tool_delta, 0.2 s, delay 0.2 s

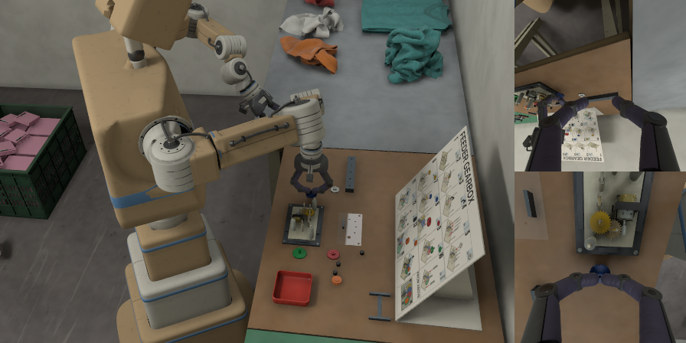R 76 1168 1212, -1 100 -1, -99 -1 16, 2, tips 0 -10 130, 0 9 131. L 12 1088 1396, 58 76 -28, 43 0 90, 35, tips 0 26 146, 0 -25 147. Base. Camera 1196, -4 66 75, 100 7 0

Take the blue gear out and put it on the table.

R499500522501499500498t500499500i500499500 L500500500500500500499t500500500i500500500 B500500500
